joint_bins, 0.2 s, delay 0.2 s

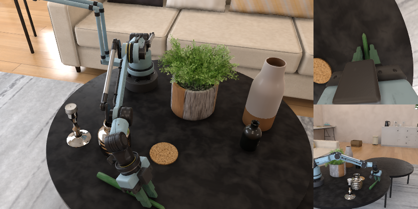R joints -12 72 108 24 79 -67, 587 207 440, 11 43 -90, 97 -24 0, 25. Camera 1006 341 1159, -75 -20 -63, -25 97 0

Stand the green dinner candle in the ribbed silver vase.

128 126 126 128 128 128 0
